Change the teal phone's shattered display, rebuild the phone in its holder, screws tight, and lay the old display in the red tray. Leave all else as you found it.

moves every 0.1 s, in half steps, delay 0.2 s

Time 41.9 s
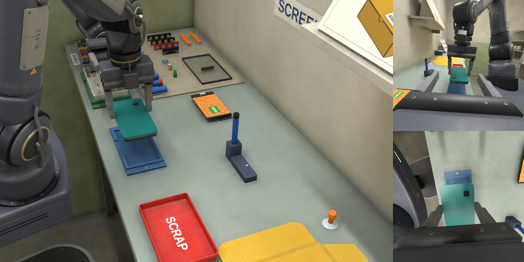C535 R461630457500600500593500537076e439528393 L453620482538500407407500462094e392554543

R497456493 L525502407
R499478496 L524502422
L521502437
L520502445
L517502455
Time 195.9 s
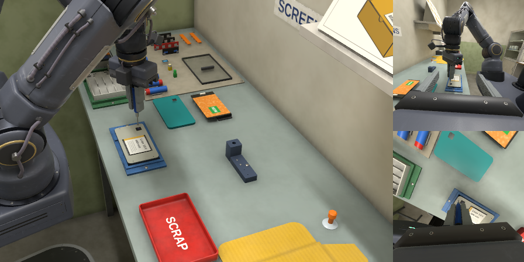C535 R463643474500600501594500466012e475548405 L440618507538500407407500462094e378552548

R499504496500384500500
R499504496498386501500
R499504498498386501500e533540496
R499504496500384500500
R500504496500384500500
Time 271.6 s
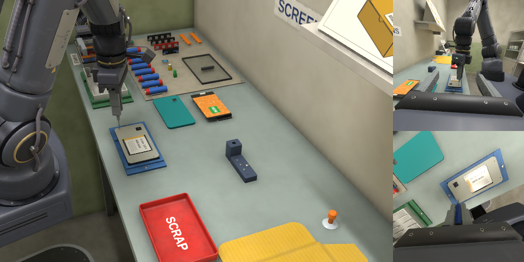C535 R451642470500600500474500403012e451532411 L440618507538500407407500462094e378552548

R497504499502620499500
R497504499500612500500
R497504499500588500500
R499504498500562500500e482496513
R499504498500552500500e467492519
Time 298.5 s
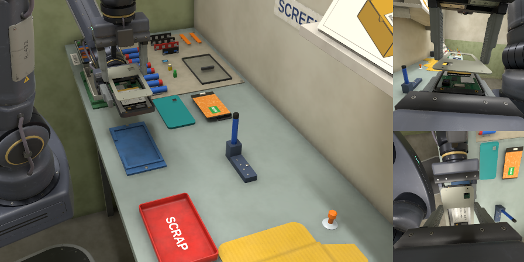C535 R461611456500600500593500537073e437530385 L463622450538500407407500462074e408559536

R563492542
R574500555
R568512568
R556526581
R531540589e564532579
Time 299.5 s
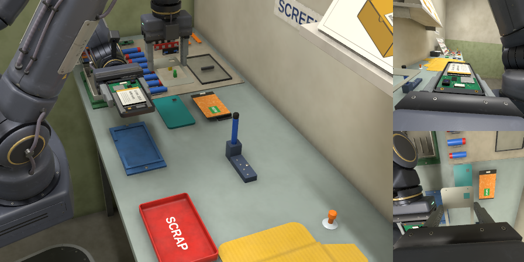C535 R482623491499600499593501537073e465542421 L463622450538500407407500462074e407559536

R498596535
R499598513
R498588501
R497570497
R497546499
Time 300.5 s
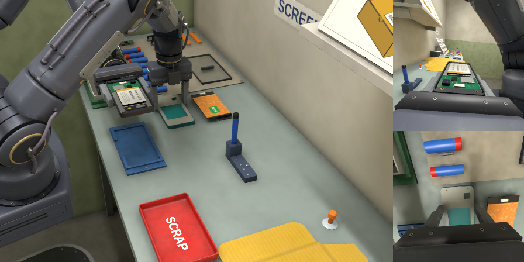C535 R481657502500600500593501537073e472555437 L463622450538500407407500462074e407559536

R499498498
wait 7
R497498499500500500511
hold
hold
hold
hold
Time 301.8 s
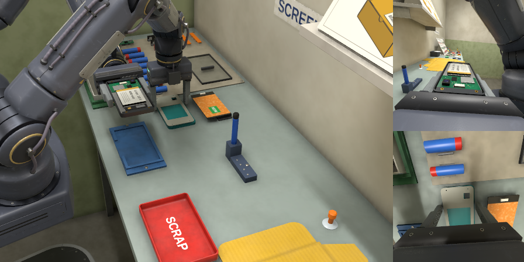C535 R481657502500600500593501537084e472555437 L463622450538500407407500462074e407559536

hold
R500478500
R500452500500500500485
R497426499
R498408494500500500476
R499404481
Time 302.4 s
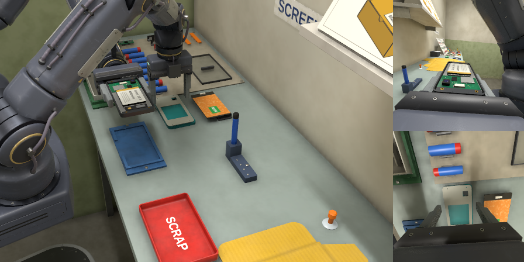C535 R482648502500600500593500537076e470551434 L463622450538500407407500462074e407559536

R501412463500500500497
R504424437
R504442419500498500500
R505450411
R506454408
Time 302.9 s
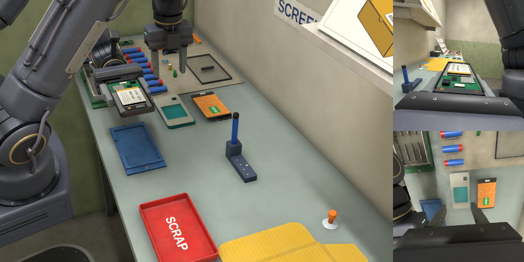C535 R483626489500600500593500538058e464540417 L463622450538500407407500462074e407559536

R501456406
R489462408498500501500
R466472415
R443482423
R428492433
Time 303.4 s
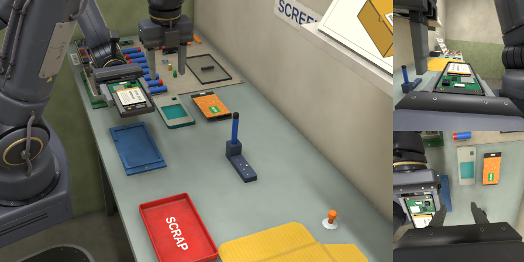C535 R480615464500600500593500538058e451532395 L463622450538500407407500462074e407559536

R426498445498498501500
R440500459
R457500471
R478500487
hold
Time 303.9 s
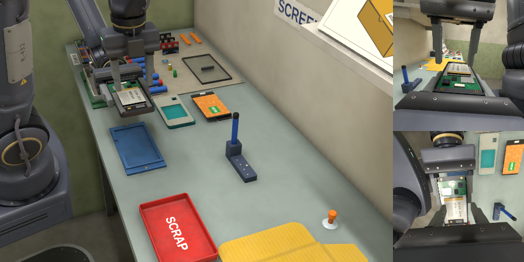C535 R464614450500600500592500539058e436530382 L463622450538500407407500462074e408559536

hold
hold
R497498499
hold
hold
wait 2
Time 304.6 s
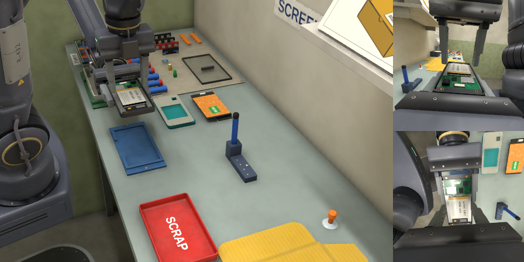C535 R463614450499600499592501539058e435530382 L463622450538500407407500462074e408559536

hold
R497508499
R497518499
R500518500500502500500
R500512500
hold
R497502499
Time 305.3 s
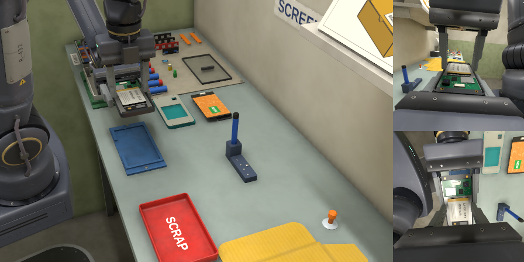C535 R463618450499600499592501538058e436530383 L463622450538500407407500462074e407559536

R497500499500500500493
hold
hold
hold
hold
R497500499500500500493
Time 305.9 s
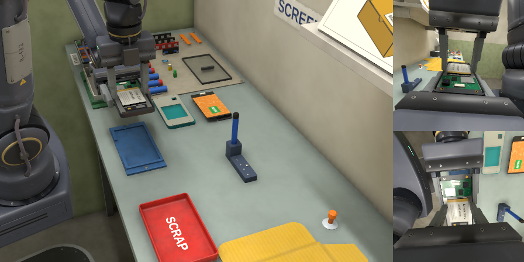C535 R463618450499600500593501538051e436530383 L463622450538500407407500462074e408559536

hold
hold
hold
R497500499500500500493
R497500499500500500504
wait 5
R499494498
R499490498
R498486501
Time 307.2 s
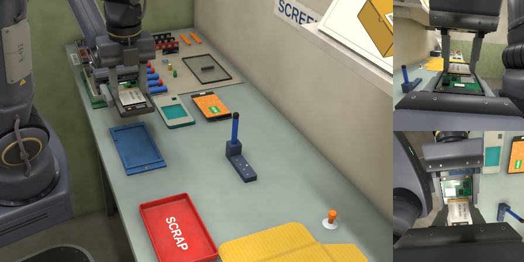C535 R463618450499600499593501538049e436530383 L463622450538500407407500462074e407559536

R498484501
R498484501
R497488499
R497492499
hold
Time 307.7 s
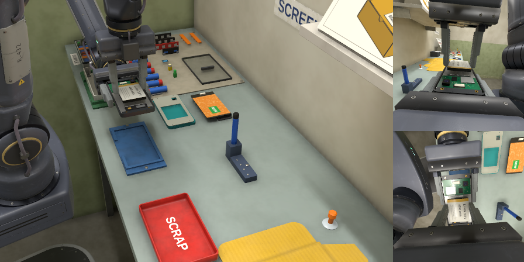C535 R463615450499600499593501538049e435530382 L463622450538500407407500462074e408559536

hold
hold
R517494506
R542488514
R567490524
R585500528
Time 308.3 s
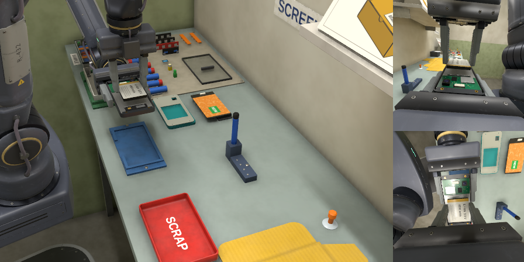C535 R466614451499600500592501538049e438530384 L463622450538500407407500462074e408559536

R593518525
R589536516
R577556505501502497500
R563574498
R547588495
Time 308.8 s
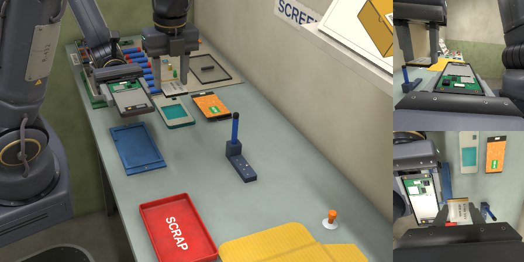C535 R490619457499600499593502538049e454534395 L463622450538500407407500462074e407559536

R532596494
R516598496
R504596499
R497584499
R497564499
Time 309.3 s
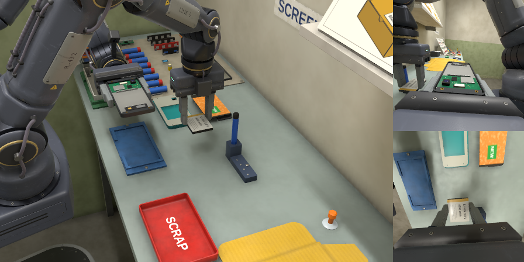C535 R500644456499600500593501537049e467542403 L463622450538500407407500462074e407559536

R497542499
R497526499
R497510499
hold
hold
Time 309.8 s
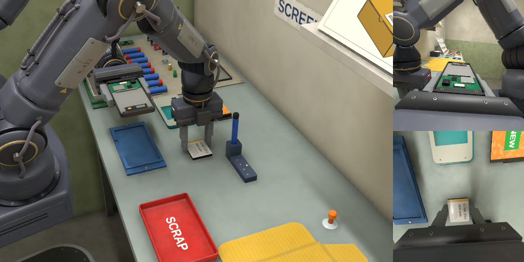C535 R500658456499600500593501537049e472546406 L463622450538500407407500462074e407559536

R498500501500500500510
R498500501500500500509
hold
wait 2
R497498499
hold
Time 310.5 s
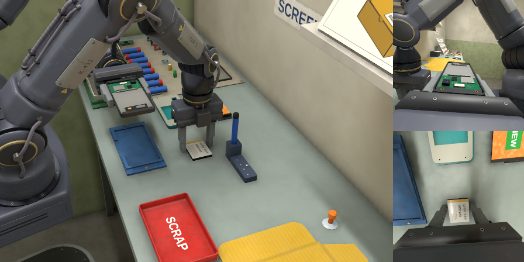C535 R500658456499600500593501537058e472546407 L463622450538500407407500462074e407559536

hold
R500476500
R500452500500500500493
R498428501
R496412501
R491404505
R484406515
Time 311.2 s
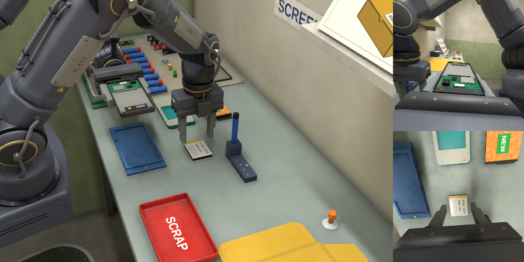C535 R500646456499600500593501537058e466540402 L463622450538500407407500462074e407559536

R473414530500500500493
R462420542
R451428546500500500493
R440436544
R426456526500500500493
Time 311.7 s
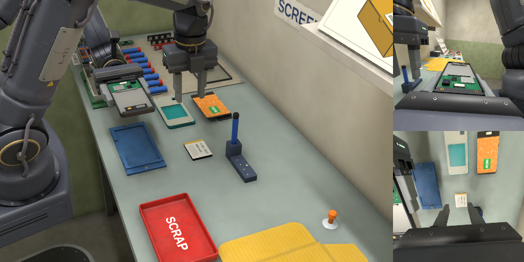C535 R493623464500600500593500537037e457535400 L463622450538500407407500462074e407559536

R413474507
R407488490500500500493
R414496481
R433500482
R452500486
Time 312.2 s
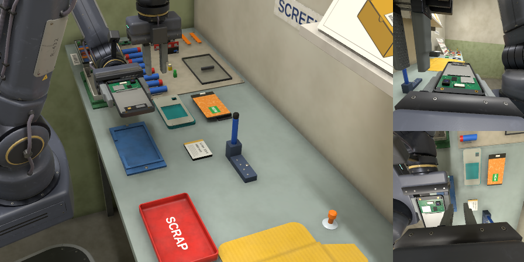C535 R472614467500600500593500537023e447531395 L463622450538500407407500462074e407559536

R474500493
hold
hold
hold
hold
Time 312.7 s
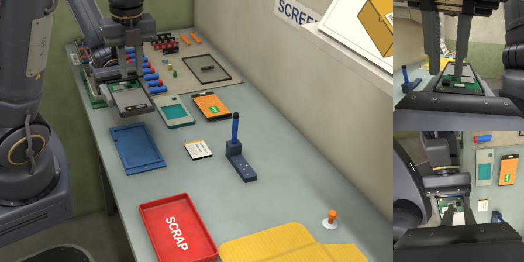C535 R463614465500600500593500537023e445530393 L463622450538500407407500462074e408559536

hold
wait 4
R497508499
R497516499
R500518500
R500514500
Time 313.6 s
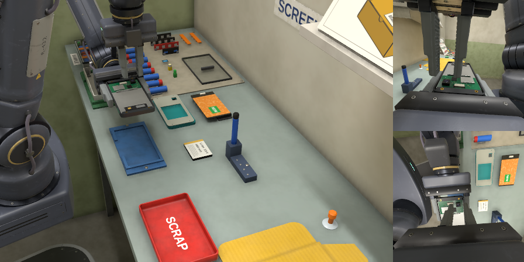C535 R463616465500600500593500537023e445530393 L463622450538500407407500462074e407559536

hold
hold
R497500499500498500477
hold
hold
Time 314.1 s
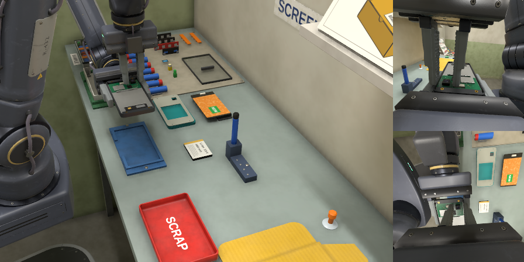C535 R463618465500600500593500537023e446531394 L463622450538500407407500462074e408559536

hold
hold
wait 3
R498494501
R498490501
R498486501500500500500
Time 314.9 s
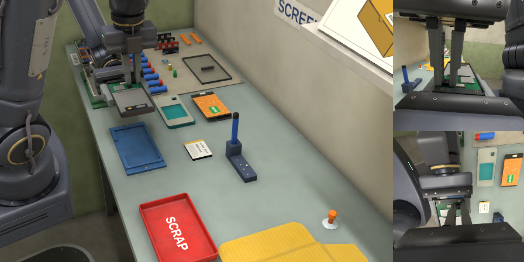C535 R463618465499600500593501538011e446531394 L463622450538500407407500462074e408559536

R498484501
R498482501
R498478501
R499484498
R499490498
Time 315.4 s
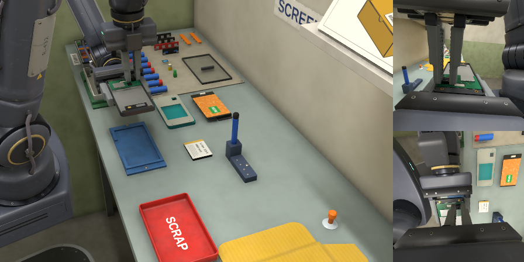C535 R463615465499600500593501538011e445530393 L463622450538500407407500462074e408559536

R497494499
hold
hold
hold
R519494506
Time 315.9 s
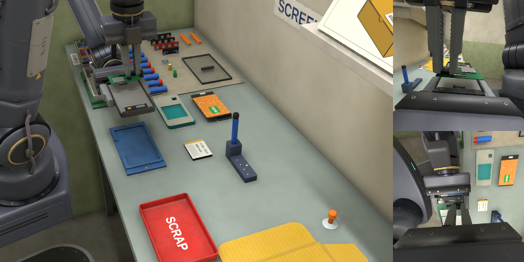C535 R463613465499600500593501538011e445530393 L463622450538500407407500462074e408559536

R542488514
R568492521
R585502526
R590520524e555524537
R584540513
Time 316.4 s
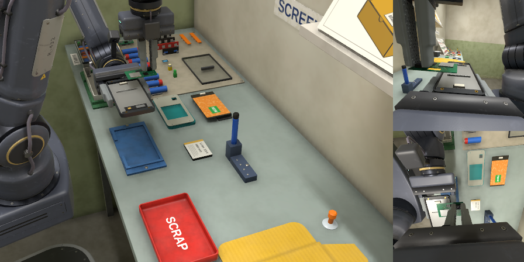C535 R478612469499600499593501538011e452532399 L463622450538500407407500462074e407559536

R571562501501502497500
R557580493
R540590491
R527598492
R514600497
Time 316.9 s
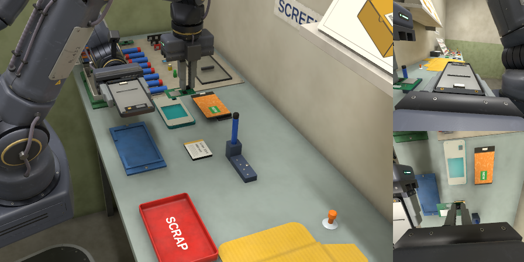C535 R496630470499600500593501537011e464540406 L463622450538500407407500462074e407559536

R504598499
R499584498
R497564499
R496540500
R497524499
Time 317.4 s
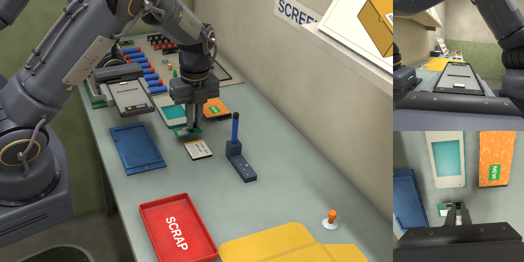C535 R498655470500600500593500537011e473548413 L463622450538500407407500462074e407559536

R498510501
hold
hold
R498498501
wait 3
R497498499500500500511
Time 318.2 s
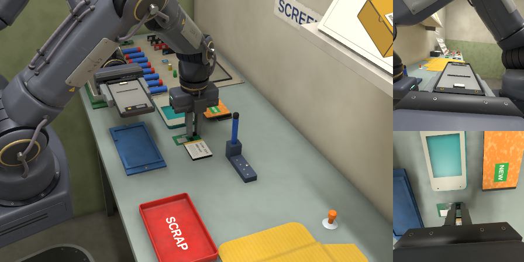C535 R498658470500600500593500537011e475549415 L463622450538500407407500462074e407559536

hold
hold
hold
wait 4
R500476500
R500452500502500499514
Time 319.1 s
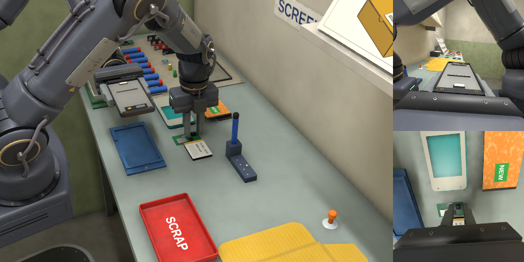C535 R498658470500600500593500537022e475549415 L463622450538500407407500462074e407559536

R496426501505500502500
R495410498506500504524
R494402489508500503500
R492402478510500505508
R484414457513500506500
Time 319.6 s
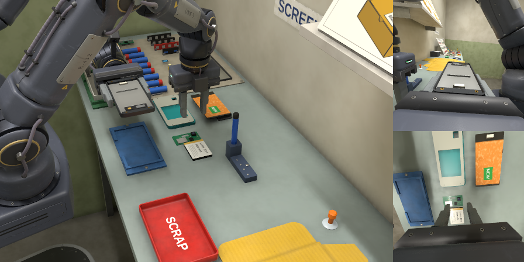C535 R498637469498600505593500537046e467541405 L463622450538500407407500462074e407559536

R476424443513500506500
R469432430513500506500
R461442431513500506500
R442458432510500505500
R426476440508498503500
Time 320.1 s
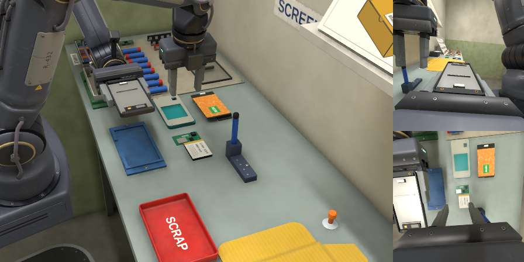C535 R491617454493598517593500537048e448533387 L463622450538500407407500462074e407559536

R419490449508498503500
R417498455506500504500
R432500466
R454500479501500502500
R476500488
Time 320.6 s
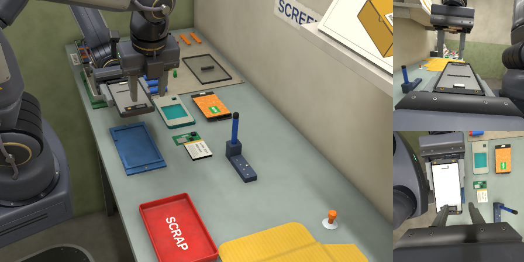C535 R471614440490597523593500537048e423529377 L463622450538500407407500462074e407559536

hold
hold
hold
hold
hold
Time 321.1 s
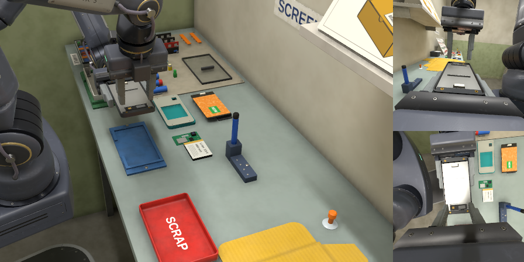C535 R468614439490597523593501538048e420530376 L463622450538500407407500462074e407559536

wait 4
R496508500
R496518500
R497518499
R497512499
R497508499
hold
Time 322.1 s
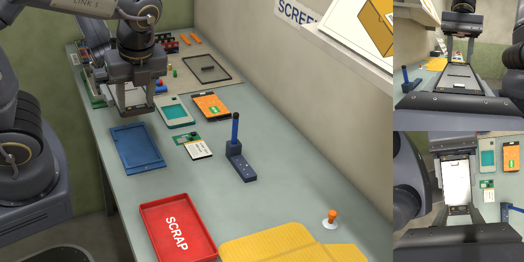C535 R468618439490597523593501538048e421529377 L463622450538500407407500462074e407559536

hold
R497498499502500499460
R497498499502500499460
R498498501500500500460
R498498501
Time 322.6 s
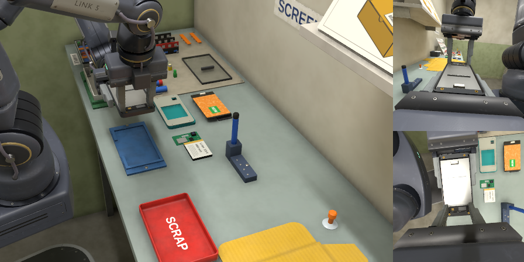C535 R468618438490597524593501538048e421529377 L463622450538500407407500462074e407559536

R498498501500500500490
R497498499500500500490
R497498499500500500490
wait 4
R498494501
R498490501
R498486501
